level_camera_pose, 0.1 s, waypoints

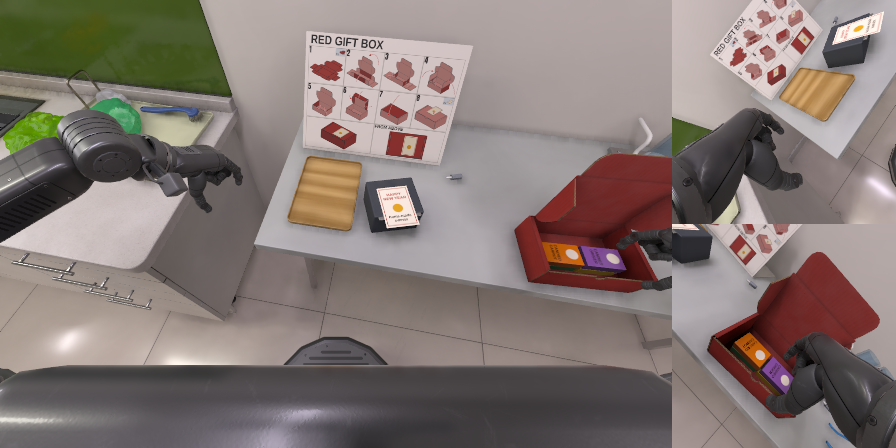R 571 475 207, -1 100 9, -13 -9 99, 42, tips 16 8 124, 15 85 125, 6 43 74, -10 41 66, -22 39 59. L -235 441 350, 0 100 0, -57 0 -82, 47, tips 15 -5 125, 15 -89 125, 6 -44 74, -10 -40 66, -22 -39 59. Base. Head 0 58. Camera 1456, 0 85 53, 100 0 0
R643619302499600509487491599042t500500500i500500500m500500500r500500500l500500500 L441610337500600500443500418047t500500500i500500500m500500500r500500500l500500500 B500500500 E500500

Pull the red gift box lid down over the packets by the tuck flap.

R638619305500600509490491599042t500501500l500500499 L441610337500600500442500419046t501498500l501501500 B494484497 E499497
